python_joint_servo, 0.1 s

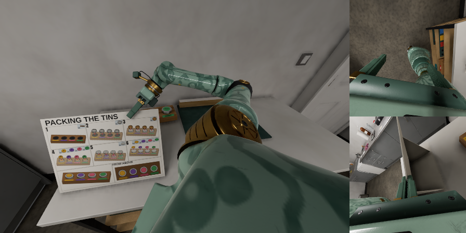R joints 124 109 -109 124 142 -71 13, 371 -360 253, 46 65 -60, 42 -76 -50, 3. L joints 162 60 -136 119 158 -110 82, 360 309 329, 0 0 -100, 0 -100 0, 110. Torso joints 368. Base. Head -70 39. Camera 85 -81 535, 27 -73 -63, -94 -34 0
right.servo_j([2.162, 1.895, -1.909, 2.156, 2.471, -1.238, 0.234])
right.gripper.move(0.003)
left.servo_j([2.832, 1.044, -2.374, 2.077, 2.755, -1.922, 1.433])
left.gripper.move(0.110)
torso.move(0.368)
base.move(0.000, 0.000, 0.000)
head.move(-1.220, 0.681)

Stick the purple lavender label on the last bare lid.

right.servo_j([2.156, 1.927, -1.890, 2.156, 2.491, -1.269, 0.225])
right.gripper.move(0.000)
head.move(-1.218, 0.681)
